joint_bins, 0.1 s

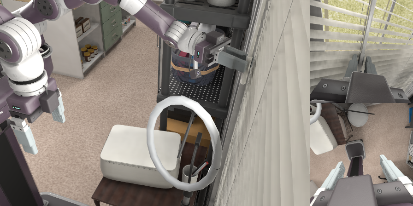R joints 0 6 10 110 0 54 0, 394 -189 1290, 0 0 -100, 0 -100 0, 94. L joints 1 55 -1 68 -44 -41 36, 789 102 1387, 90 -44 0, -44 -90 0, 22. Torso joints 919. Camera 764 -536 1738, -24 74 -63, 95 32 2

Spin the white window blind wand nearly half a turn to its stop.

128 128 128 128 128 128 128 255 128 128 128 128 128 128 128 1 128
